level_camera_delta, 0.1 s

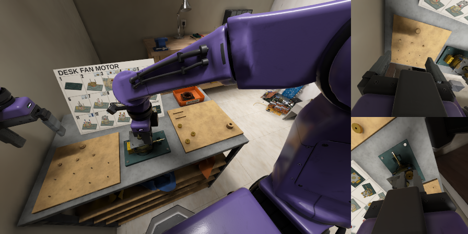R -101 366 248, 0 100 0, 5 0 -100, 21. L -415 300 208, 0 100 0, 92 0 39, 94. Base. Head -23 46. Camera 478, 0 72 70, 100 0 0

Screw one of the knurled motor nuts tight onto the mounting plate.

R501500499500494500515 L500500500 B500500500
